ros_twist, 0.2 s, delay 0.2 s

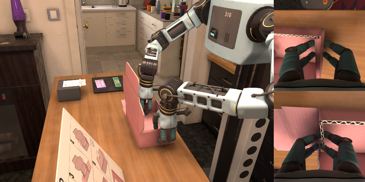R 430 -43 19, 14 1 -99, -7 100 0, 0, tips 17 2 127, 19 15 129, -19 7 126, -19 -7 126. L 403 175 37, 0 -18 -98, -2 98 -18, 22, tips 19 19 129, 19 -19 129, -19 -19 129, -19 17 129. Base. Camera 660 804 570, -21 -87 -45, -97 23 1

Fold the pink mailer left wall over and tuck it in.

right_twist: {linear: {x: 0.000, y: 0.000, z: 0.000}, angular: {x: 0.00, y: 0.00, z: 0.00}}
right_gripper: {position: 0.000}
right_thumb: {thumb_x: 0.000, thumb_y: 0.000, thumb_z: 0.000}
right_index: {index_x: 0.000, index_y: 0.000, index_z: 0.000}
right_middle: {middle_x: 0.000, middle_y: 0.000, middle_z: 0.000}
right_ring: {ring_x: 0.000, ring_y: 0.000, ring_z: 0.000}
left_twist: {linear: {x: 0.001, y: 0.002, z: -0.001}, angular: {x: 0.00, y: 0.00, z: 0.00}}
left_gripper: {position: 0.000}
left_thumb: {thumb_x: 0.000, thumb_y: -0.021, thumb_z: -0.003}
left_index: {index_x: 0.000, index_y: 0.021, index_z: -0.008}
left_middle: {middle_x: 0.000, middle_y: 0.023, middle_z: -0.009}
left_ring: {ring_x: 0.000, ring_y: -0.025, ring_z: -0.008}
cmd_vel: {linear: {x: 0.000, y: 0.000}, angular: {z: 0.00}}
